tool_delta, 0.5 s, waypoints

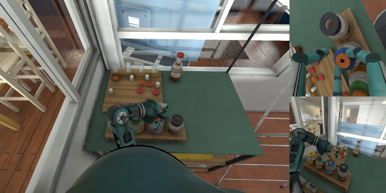R 63 584 296, 43 87 23, -77 48 -42, 43, tips 0 -31 152, 25 15 152, -25 15 152. Base. Head -8 55. Camera 761, 0 82 57, 100 0 0

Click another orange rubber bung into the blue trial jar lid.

R500492486500500499507t500499500i503502501m496502501 B500500500 E501500
